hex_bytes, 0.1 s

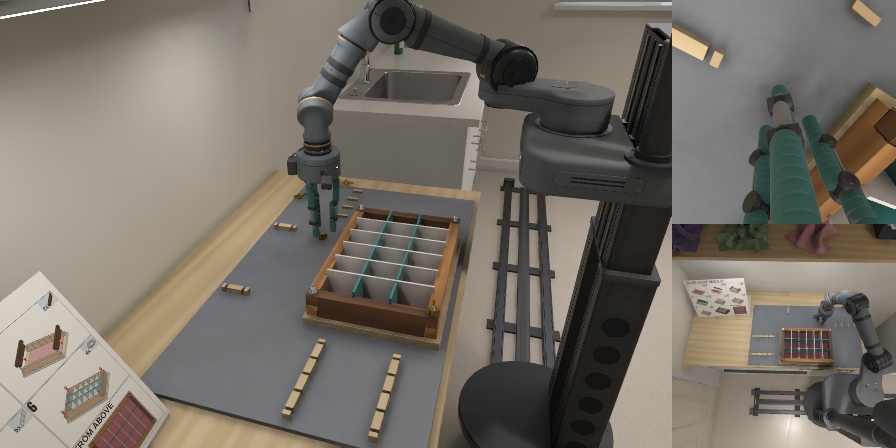R -55 625 1064, 0 100 0, 56 0 83, 37. Base. Camera 671, -2 50 86, 100 3 0

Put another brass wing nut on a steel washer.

7FD7FA8327FE7FD8CBB5D800800800
